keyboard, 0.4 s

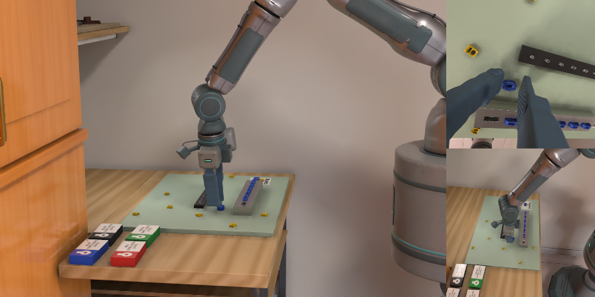R -22 496 1772, 6 98 18, 17 -19 97, 26. Base. Camera 536, 0 21 98, 100 1 0

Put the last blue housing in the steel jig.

> a1 f12 s1 q1
